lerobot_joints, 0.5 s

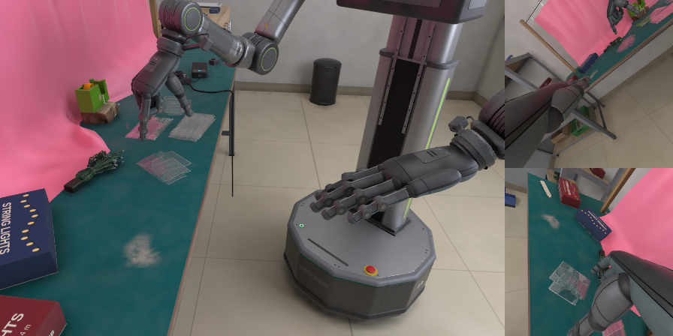R joints 35 6 87 5 -93 9, 724 -207 857, -17 1 -99, 99 2 -17, 83, tips 18 -13 147, 19 124 148, 8 52 88, -12 48 78, -26 47 71. L joints 15 29 101 50 -68 -32, 650 336 843, 22 -4 -97, -74 64 -20, 35, tips 66 -123 88, 32 -170 115, 6 -182 121, -21 -172 116, -47 -146 101. Torso joints 764. Camera 1132 518 1232, -59 -61 -52, -73 68 3
{"right_j1.pos": 35.3, "right_j2.pos": 6.1, "right_j3.pos": 87.2, "right_j4.pos": 5.3, "right_j5.pos": -93.3, "right_j6.pos": 8.9, "right_grip.pos": 72, "right_thumb_x.pos": 18.1, "right_thumb_y.pos": -12.5, "right_thumb_z.pos": 146.7, "right_index_x.pos": 18.6, "right_index_y.pos": 124.1, "right_index_z.pos": 147.8, "right_middle_x.pos": 7.7, "right_middle_y.pos": 51.9, "right_middle_z.pos": 88.1, "right_ring_x.pos": -11.7, "right_ring_y.pos": 47.6, "right_ring_z.pos": 78.4, "right_little_x.pos": -25.5, "right_little_y.pos": 46.7, "right_little_z.pos": 70.9, "left_j1.pos": 15.0, "left_j2.pos": 29.3, "left_j3.pos": 100.7, "left_j4.pos": 50.5, "left_j5.pos": -68.0, "left_j6.pos": -31.8, "left_grip.pos": 31, "left_thumb_x.pos": 66.2, "left_thumb_y.pos": -123.4, "left_thumb_z.pos": 88.3, "left_index_x.pos": 31.9, "left_index_y.pos": -170.4, "left_index_z.pos": 115.5, "left_middle_x.pos": 5.6, "left_middle_y.pos": -182.2, "left_middle_z.pos": 121.0, "left_ring_x.pos": -21.0, "left_ring_y.pos": -172.3, "left_ring_z.pos": 115.8, "left_little_x.pos": -47.2, "left_little_y.pos": -146.3, "left_little_z.pos": 101.2, "t1.pos": 764.5}

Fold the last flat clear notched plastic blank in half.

{"right_j1.pos": 22.5, "right_j2.pos": 5.3, "right_j3.pos": 111.1, "right_j4.pos": 6.0, "right_j5.pos": -83.1, "right_j6.pos": 8.5, "right_grip.pos": 73, "right_thumb_x.pos": 18.2, "right_thumb_y.pos": -12.6, "right_thumb_z.pos": 146.7, "right_index_x.pos": 18.7, "right_index_y.pos": 124.1, "right_index_z.pos": 147.7, "right_middle_x.pos": 7.8, "right_middle_y.pos": 51.9, "right_middle_z.pos": 88.2, "right_ring_x.pos": -11.8, "right_ring_y.pos": 47.6, "right_ring_z.pos": 77.7, "right_little_x.pos": -25.0, "right_little_y.pos": 46.5, "right_little_z.pos": 71.3, "left_j1.pos": 15.0, "left_j2.pos": 29.3, "left_j3.pos": 100.7, "left_j4.pos": 50.5, "left_j5.pos": -68.0, "left_j6.pos": -31.8, "left_grip.pos": 30, "left_thumb_x.pos": 66.5, "left_thumb_y.pos": -123.4, "left_thumb_z.pos": 88.1, "left_index_x.pos": 31.8, "left_index_y.pos": -170.5, "left_index_z.pos": 115.3, "left_middle_x.pos": 5.7, "left_middle_y.pos": -182.2, "left_middle_z.pos": 120.9, "left_ring_x.pos": -21.0, "left_ring_y.pos": -171.8, "left_ring_z.pos": 116.3, "left_little_x.pos": -47.2, "left_little_y.pos": -146.3, "left_little_z.pos": 101.2, "t1.pos": 764.5}
